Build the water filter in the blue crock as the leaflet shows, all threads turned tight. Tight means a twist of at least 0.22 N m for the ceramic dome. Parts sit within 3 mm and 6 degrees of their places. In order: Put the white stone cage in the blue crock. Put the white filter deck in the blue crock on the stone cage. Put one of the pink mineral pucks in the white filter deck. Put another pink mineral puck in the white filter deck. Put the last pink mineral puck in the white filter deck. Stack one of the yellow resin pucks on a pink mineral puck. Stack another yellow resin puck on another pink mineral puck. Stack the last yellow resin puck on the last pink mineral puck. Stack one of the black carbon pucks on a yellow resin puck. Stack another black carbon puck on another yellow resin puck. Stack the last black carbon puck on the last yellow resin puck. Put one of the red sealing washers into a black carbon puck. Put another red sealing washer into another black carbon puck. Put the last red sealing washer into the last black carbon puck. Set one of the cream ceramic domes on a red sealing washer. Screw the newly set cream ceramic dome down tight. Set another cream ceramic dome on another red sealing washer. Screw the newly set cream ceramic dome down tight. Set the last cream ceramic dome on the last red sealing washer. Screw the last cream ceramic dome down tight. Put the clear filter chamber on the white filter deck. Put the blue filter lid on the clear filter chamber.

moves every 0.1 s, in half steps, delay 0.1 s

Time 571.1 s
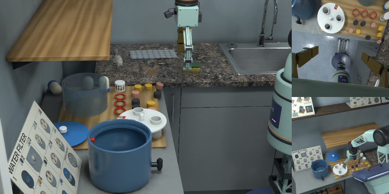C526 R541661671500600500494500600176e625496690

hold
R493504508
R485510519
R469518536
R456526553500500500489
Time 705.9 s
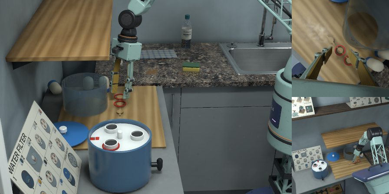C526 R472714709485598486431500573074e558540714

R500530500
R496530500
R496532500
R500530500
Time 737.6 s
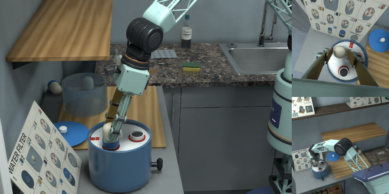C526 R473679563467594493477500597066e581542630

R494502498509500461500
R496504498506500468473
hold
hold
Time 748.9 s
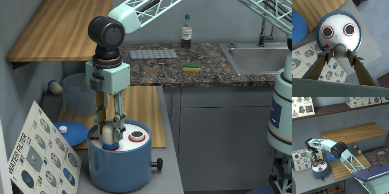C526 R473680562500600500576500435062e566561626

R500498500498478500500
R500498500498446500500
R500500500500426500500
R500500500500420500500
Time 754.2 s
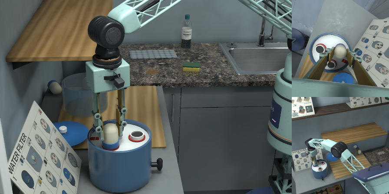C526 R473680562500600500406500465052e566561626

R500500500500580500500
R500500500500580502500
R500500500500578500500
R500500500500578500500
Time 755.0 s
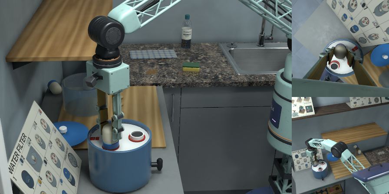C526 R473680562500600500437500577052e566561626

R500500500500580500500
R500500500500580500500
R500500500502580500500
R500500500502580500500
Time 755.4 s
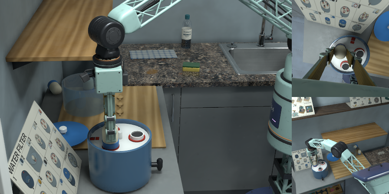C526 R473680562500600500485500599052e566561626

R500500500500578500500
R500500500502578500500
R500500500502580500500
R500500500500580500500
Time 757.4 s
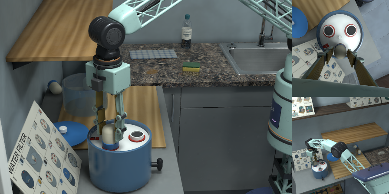C526 R473680562500600500583500445063e566561626

R500500500500420498500
R500500500500420498500
R500500500500420500500
R500500500500420500500
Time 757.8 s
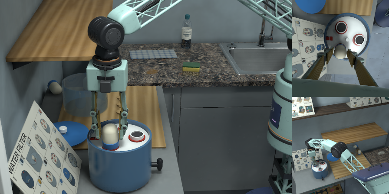C526 R473681562500600500600500495063e566561626

R500500500500420500500
R500502500500420500500
R502498500500422500500
R500498500500422500500
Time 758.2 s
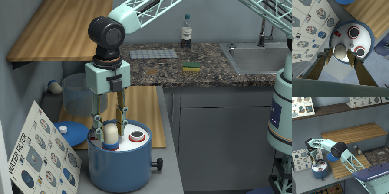C526 R473681562500600500579500561063e566561626

R500502500500420500500
R500502500500420500500
R500500500500422500500
R500500500500422500500
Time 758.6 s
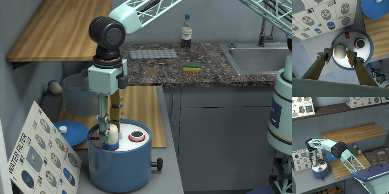C526 R473681562500600500537500593063e566561626

R500500500500422500500
R500500500500420500500
R500500500500420500500
R500500500500422500500
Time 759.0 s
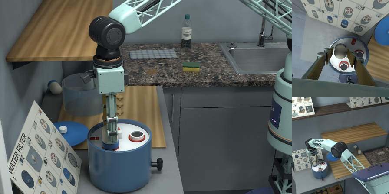C526 R473681562500600500476500597063e566561626

R500500500500422500500
R500500500500420500500
R500500500500420500500
R500500500500420500500
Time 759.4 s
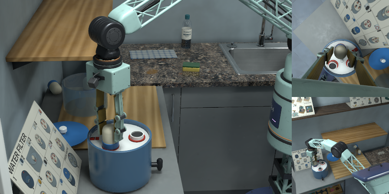C526 R473681562500600500420500559063e566561626

R500500500500422500500
R500500500500422500500
R500500500500420500500
R500500500500420500500
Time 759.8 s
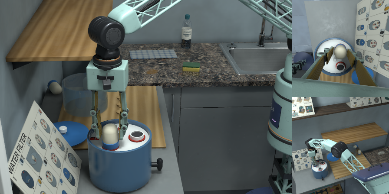C526 R473681562500600500400500510063e566561626

R500500500500422500500
R500500500500422500500
R500500500500420502500
R500500500500420502500
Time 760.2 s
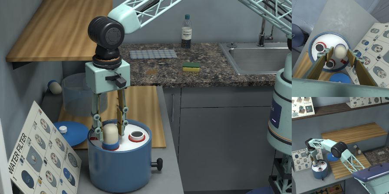C526 R473681562500600500417500444063e566561626

R500498500500422500500
R500500500500422500500
R500502500500420500500
R500500500500420500500
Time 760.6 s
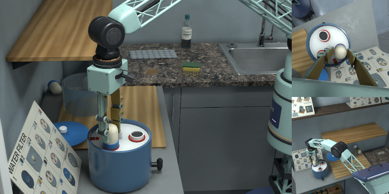C526 R473681562500600500465500406063e566561626

R500500500500422500500
R500500500500432500476
R500500500500462500500
R500500500500490500500
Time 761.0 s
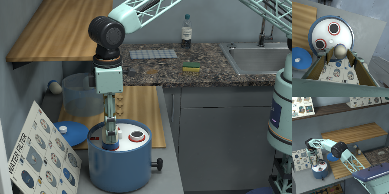C526 R473680562500600500515500401062e566561626

R500500500500500500500
hold
hold
R500500500500534500500
R500500500500570500500
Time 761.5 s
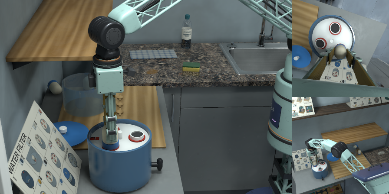C526 R473680562500600500517500401051e566561626

R500500500500580500500
R500500500500580500500
R500500500500580500500
R500500500500580500500
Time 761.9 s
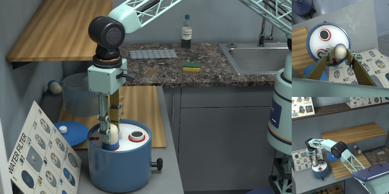C526 R473680562500600500456500410051e566561626

R500500500500580500500
R500500500500580500500
R500500500500578500500
R500500500500580500500
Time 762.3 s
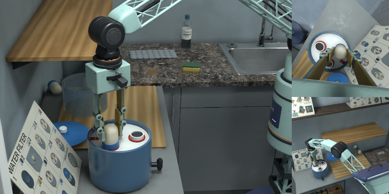C526 R473681562500600500412500452051e566561626

R500500502500580500500
R500500502500580500500
R500500500500580500500
R500500500500580500500
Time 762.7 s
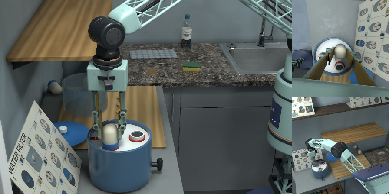C526 R473681562500600500401500512051e566561626

R500500500500580500500
R500500500500580500500
R500500500500578500500
R500500500500580500500
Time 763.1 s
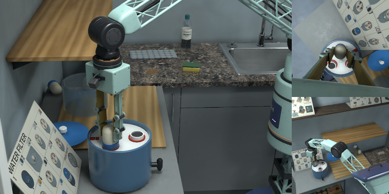C526 R473681562500600500426500568051e566561626

R500500500500580500500
R502500500500580500500
R502500500500580500500
R500500500500580500500
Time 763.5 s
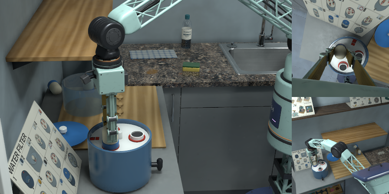C526 R473681562500600500472500596051e566561626

R500500500500580500500
R500500500500578500500
R500500500500578500500
R500500500500580500500
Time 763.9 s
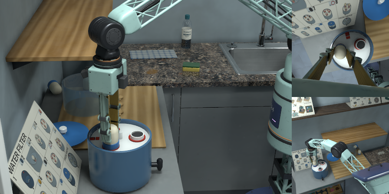C526 R473681562500600500533500594051e566561626

R500500500500580500500
R500500498500580500500
R500500498500580500500
R500500500500580500500
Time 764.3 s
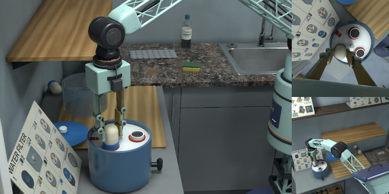C526 R473681563500600500582500558051e566561626

R500500500500580500500
R500500500500572500500
R500500500500562500500
R500500500500550500500
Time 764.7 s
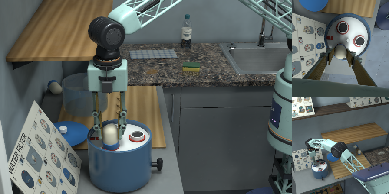C526 R473681562500600500600500496051e566561626

R500500500500538500500
R500500500500528500500
R498500500500520500500
R500500500500512500500
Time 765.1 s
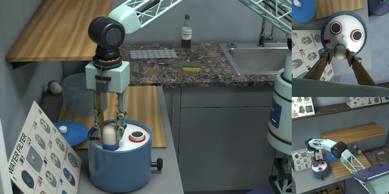C526 R473681562500600500595500470051e566561626

hold
R500500500500504500500
hold
hold
R500500500500508500500
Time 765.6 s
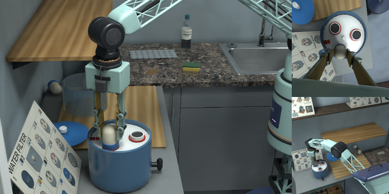C526 R473681562500600500594500467051e566561626

R500500500500514500500
R500500500500516500500
R500500500500516500500
R500500500500514500500
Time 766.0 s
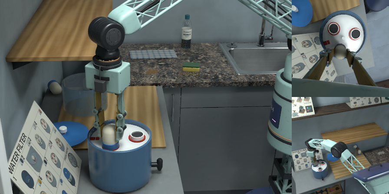C526 R473681562500600500592500461051e566561626

hold
hold
R500500500500506500516
hold
hold
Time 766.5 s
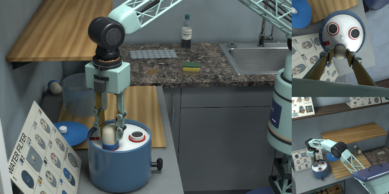C526 R473681562500600500591500458051e566561626

hold
hold
hold
hold
hold
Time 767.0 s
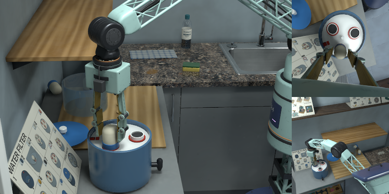C526 R473681562500600500590500456068e566561626

R500484500
R502466502
R507452509
R515450519
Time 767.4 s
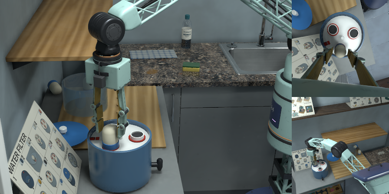C526 R473676563500600500590500456068e567560626

R535460543502502494500
R553474568507502490500
R564484589507496488500
R569486603505490484500
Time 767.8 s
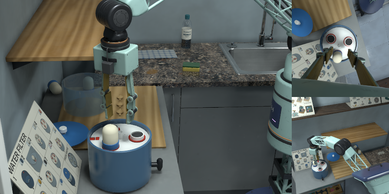C526 R482669574503600502590498455068e572549632

R566488615501480484500
R560492616497468484500
R552490620491458483500
R538490619485450487500
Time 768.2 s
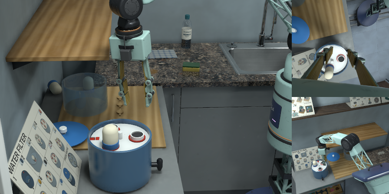C526 R496667598511599501596490474068e579534646

R524492612483446491500
R515492601480446495503
R506492593480448499500
R500492592480450503500
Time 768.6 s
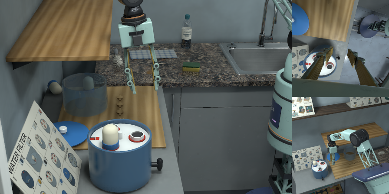C526 R501665622515598491598486515068e583524664

R498496590479452507500
R492498590479454511500
R488498589481456513500
R484500587481456515500
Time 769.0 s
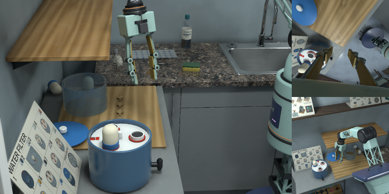C526 R499664642513597480586499551071e585519679

R482504585483458519500
R480508585483458521500
R482512583484460523500
R478516585486462525500
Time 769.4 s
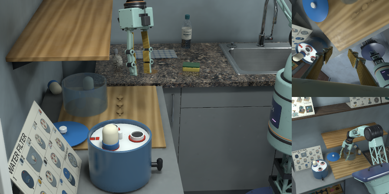C526 R496664658509595470567517573071e585517693

R478518583486462527500
R474522580488462529500
R474526580492464530500
R475526578494468532500
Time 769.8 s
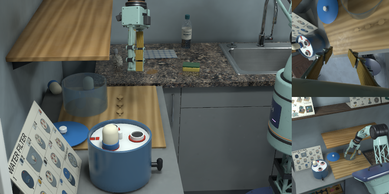C526 R491669676500592460537537585071e583518706

R475528578496468534500
R473530578496470536500
R471530574500472536500
R469532574502474536500
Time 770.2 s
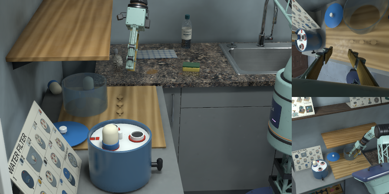C526 R484676696487587453501547588071e580521719

R469532572504474536500
R467532574507476539500
R465530574509478539500
R461530575513480539500
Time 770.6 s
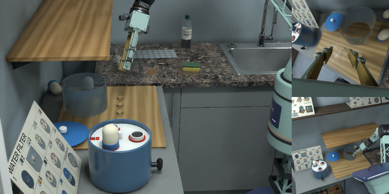C526 R477683712473583451470541586071e577525730

R452536581515482539500
R446538586517484537500
R437538598520488535500
R429538599520492531500
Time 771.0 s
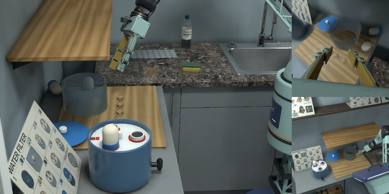C526 R466691730458579455448521583071e573532741

R425536595518498525500
R428534581513502519500
R433532568509506515500
R441530546505506510500
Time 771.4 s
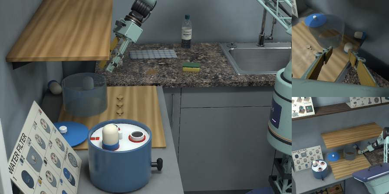C526 R451699750448576460443504582071e565543752

R450528525
R465524508504504504500
R478518496
R489508491
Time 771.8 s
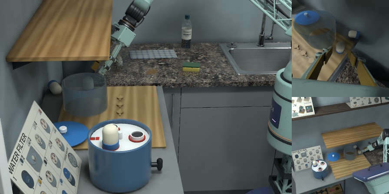C526 R442705756446575462444502583071e559552756

hold
hold
hold
R490514493
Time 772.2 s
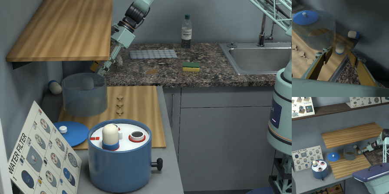C526 R441705755444575463445500583071e559553755

R479528485
R469542478
R465544478
R469542480
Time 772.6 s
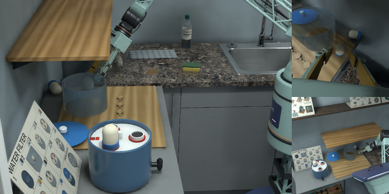C526 R436712751445575463445500583071e554558754

R473534482
R483524487
R488514493
R494506496
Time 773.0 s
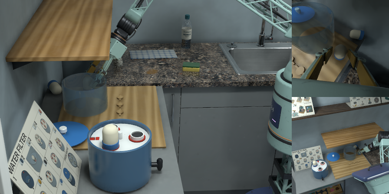C526 R431719748445575463445500583071e549565752

R498502498
hold
R500500500500500502467
R500500500
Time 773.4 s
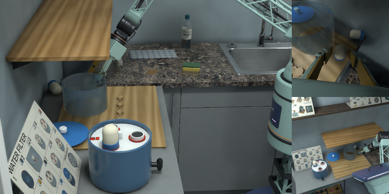C526 R431720747444574463445500583071e548566752

R500500500500500500500
hold
R500500500
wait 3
R502482500
